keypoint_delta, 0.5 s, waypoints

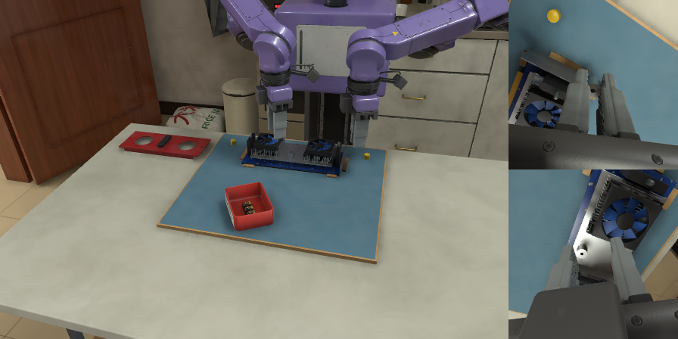R 30 503 952, 0 100 0, -27 0 96, 36. L 218 512 900, 0 100 -1, 6 -1 -100, 14. Base. Camera 610, -3 54 84, 100 5 0

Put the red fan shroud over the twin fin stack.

R373502552520501511479501490 L417483557514500522488499481 B500500500
